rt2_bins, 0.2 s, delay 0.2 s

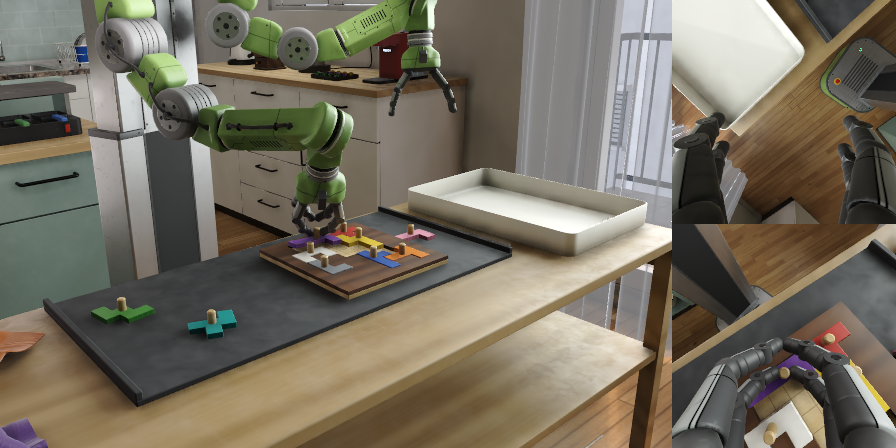R 421 -61 59, -39 37 -84, 75 66 -6, 0, tips 18 -7 146, 18 6 146, -18 12 147, -18 -13 147. L 401 408 216, 9 -7 -99, -85 -52 -4, 126, tips 18 74 147, 18 -74 147, -18 -74 147, -18 74 147. Base. Camera 1186 -1064 484, -55 77 -32, 82 58 -2

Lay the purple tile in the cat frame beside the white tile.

0 126 128 127 131 127 128 255 128 128 128 128 128 128 128 128 128 128 128 128 128 128 128 128 128 128 0 128 128 128 128 128 128 128 128 128 128 128 128 128 128 128
